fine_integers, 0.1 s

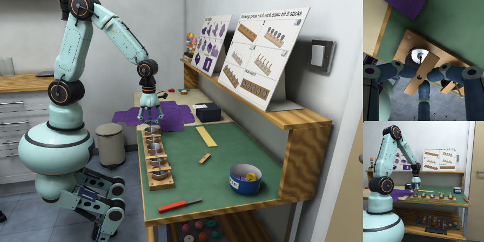R 328 -133 76, -1 0 -100, 0 -100 0, 16, tips 0 -20 133, 11 8 131, -11 8 131. Base. Camera 255 -1170 503, 19 91 -38, 98 -21 -1
32845,-13349,7602,-31387,57,147,1552,0,-2038,13267,1082,777,13055,-1119,771,13061,0,0,0

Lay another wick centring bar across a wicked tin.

32846,-13362,7562,-31389,55,130,88,0,-1723,13047,952,550,12931,-987,537,12929,2,-9,0
